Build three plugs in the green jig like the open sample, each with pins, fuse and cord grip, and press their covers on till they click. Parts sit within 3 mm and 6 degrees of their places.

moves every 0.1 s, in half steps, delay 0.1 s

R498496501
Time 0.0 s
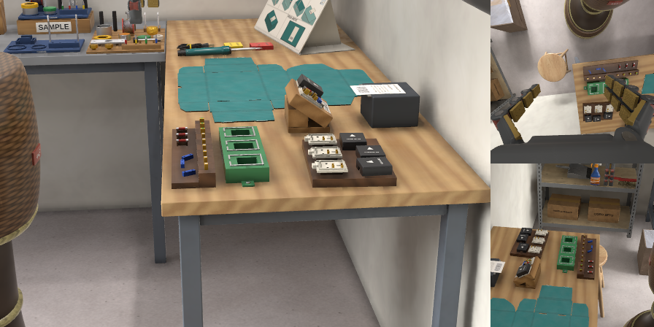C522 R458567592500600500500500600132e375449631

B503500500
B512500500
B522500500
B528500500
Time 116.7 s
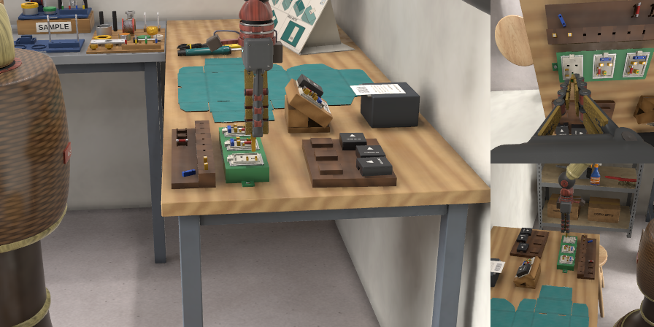C522 R507627625500600500492500600005e440478633

hold
hold
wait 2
R497508499
R497520499
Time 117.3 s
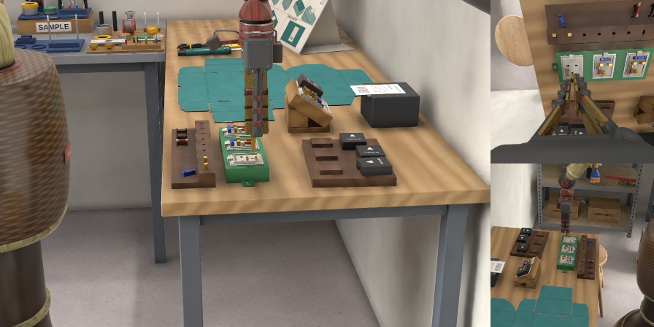C522 R507627625500600500492500600005e440478633

R497522499
R500516500
R498506501
hold
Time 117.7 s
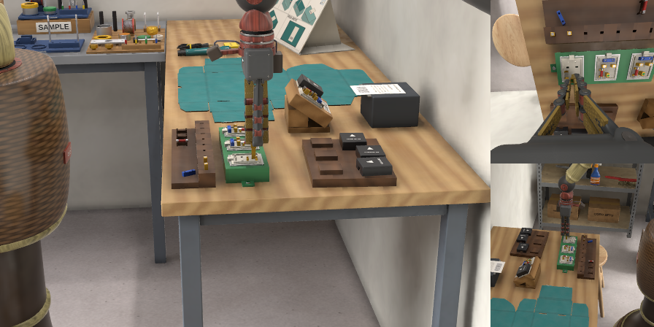C522 R507632625500600500492500600005e442481633

R497496499
hold
hold
hold
R498508501
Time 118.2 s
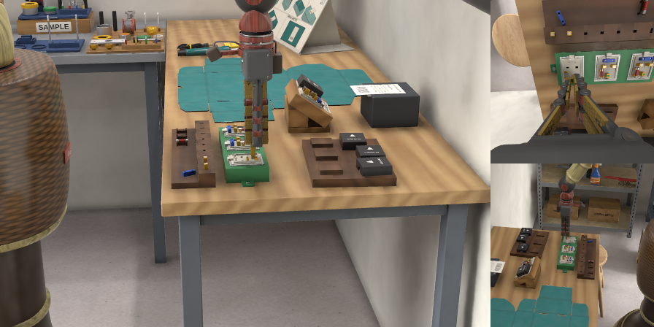C522 R507632625500600500492500600005e442481633

R498518501
R498520501
R498514501
hold
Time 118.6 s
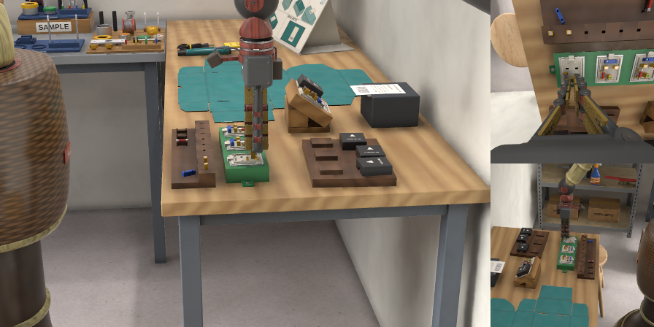C522 R507635625500600500492500600005e444483632

R497498499500500500510
R497496499500500500506
hold
hold
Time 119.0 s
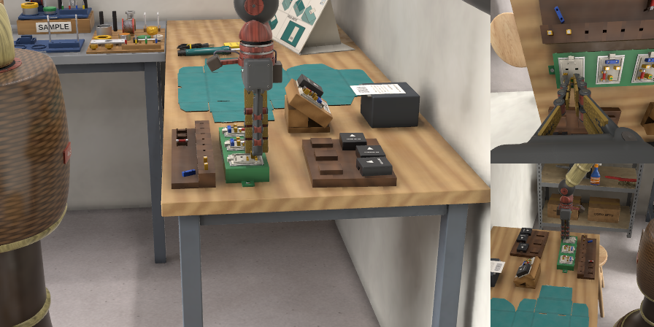C522 R507637625500600500492500600005e445484632

hold
hold
hold
hold
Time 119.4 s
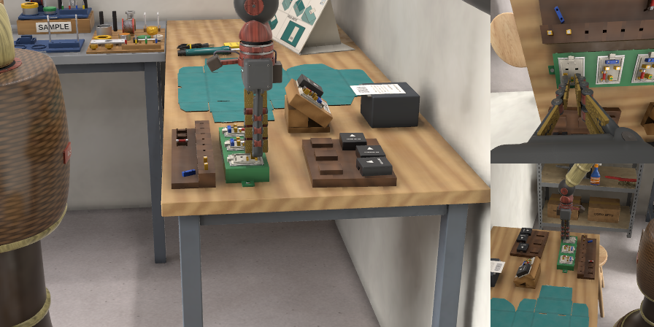C522 R507637625500600500492500600012e445484632

R497492499
R496486499500498500500
R482478495500490500500
R462474491502482499500
R434484485502474499500
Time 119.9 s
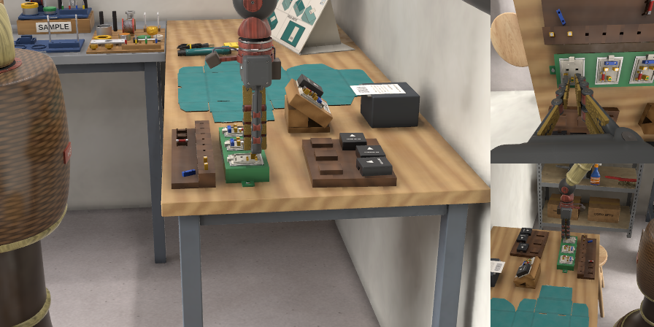C522 R506634625500600500488500599012e443482632

R414496480500468500500
R407504478498466501500
R412506480500466500500
R423506483500470500500
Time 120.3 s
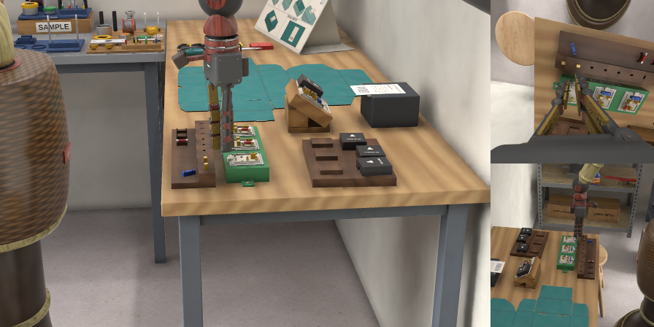C522 R489633621500600500466500594012e434475630

R439506486498476501500
R457506491498484501500
R473504494501490502500
hold
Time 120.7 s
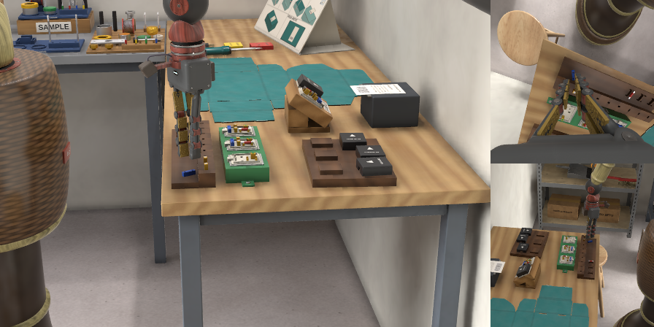C522 R475635618501600500450500586012e429473628

hold
hold
hold
hold
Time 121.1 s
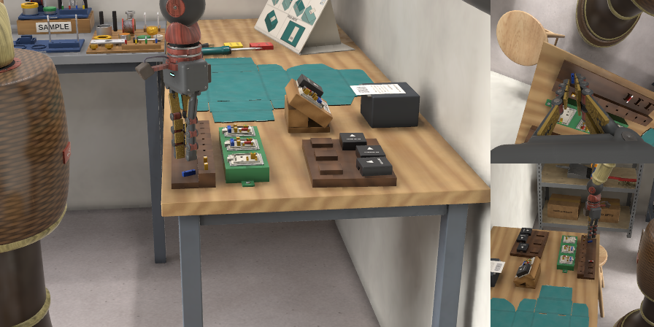C522 R474636618500600500448500585012e429473627

R496510499
R496522501500502500500
R496528501
R498524501
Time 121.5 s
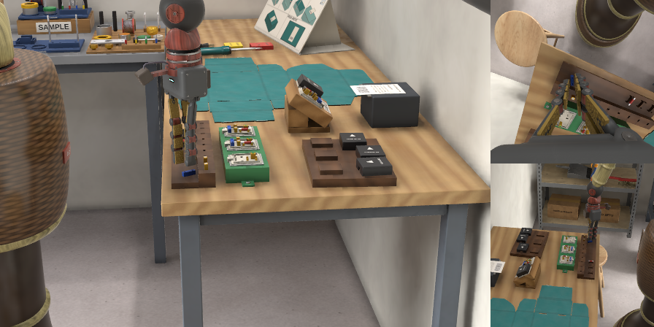C522 R474639618500600500449499586012e430475627

R497518499
R497512499
hold
R498500501
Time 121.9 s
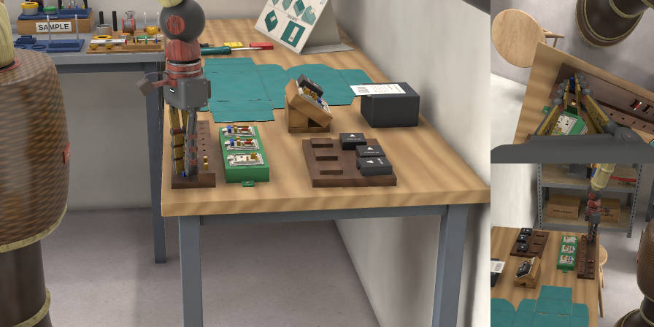C522 R474644618500600500449499586012e433478626

hold
R498498501499500498488
hold
R498496501500500500500
hold
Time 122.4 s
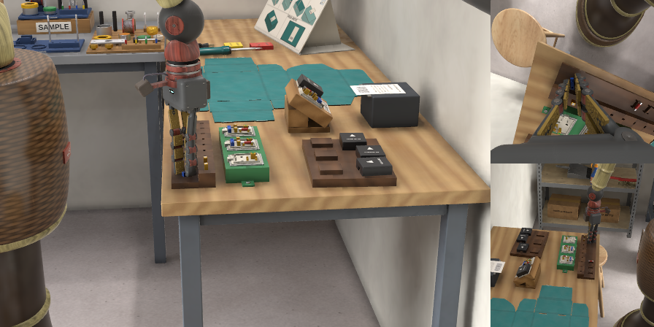C522 R474644618501600500449500586012e433479626

hold
hold
hold
hold
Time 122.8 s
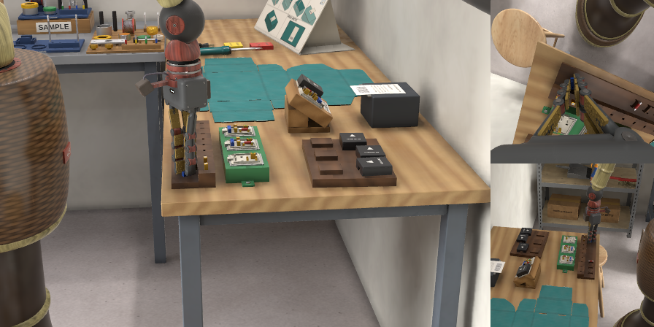C522 R474644618500600500449500586007e433479626

hold
hold
hold
hold
R497486499
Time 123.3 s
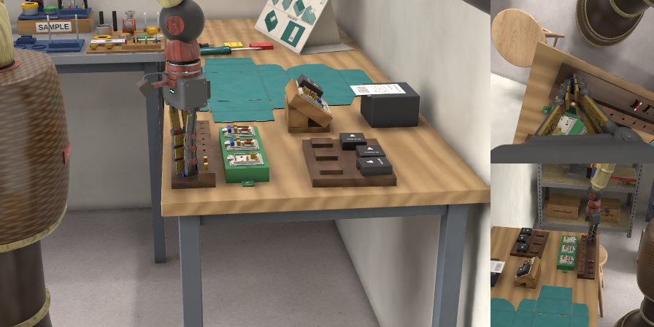C522 R474644618500600500449500586006e433479626

R497474499
R498460501
R500454500500506500500
R509460501500536500500
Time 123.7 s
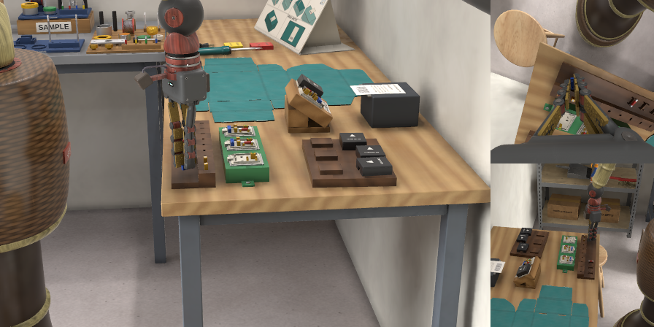C522 R474639618500600500449500586006e430475627

R518470505501570502500
R530484507501586502500
R536492507500590500500
R536498507500590500500
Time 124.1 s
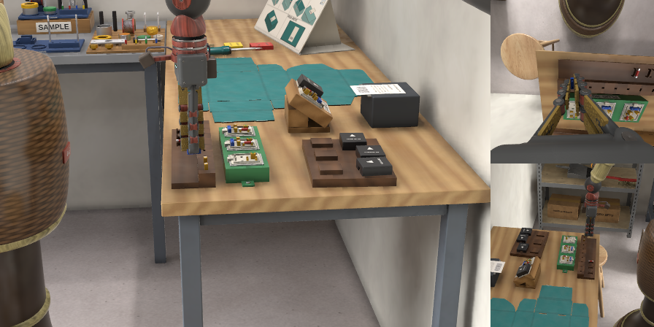C522 R478633619500600500490500600006e428472629

R536498507501592497500
R537500509501592497500
R537500509501592497500
R537500509500590500500
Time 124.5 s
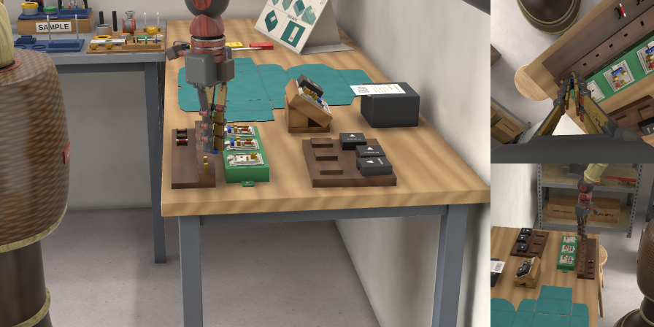C522 R486633620500600500556500583006e432475630

R534500508500588500500
R530500507500578500500
R523498505502564499500
R518496503501546497500
